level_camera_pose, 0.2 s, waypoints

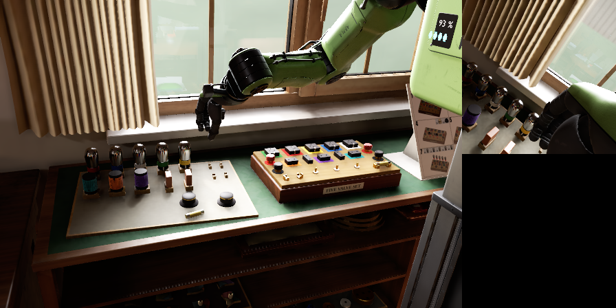R -43 340 849, -14 98 16, -43 -21 88, 23, tips 15 28 124, 24 66 125, 7 66 125, -10 40 66. Base. Camera 569, 1 43 91, 100 -3 0
R489585462486598516457479588023t500500500i500500500m500500500r500500500 B500500500

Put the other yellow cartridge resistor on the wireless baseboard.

R490585462486598516457479588023t500499500 B521500500
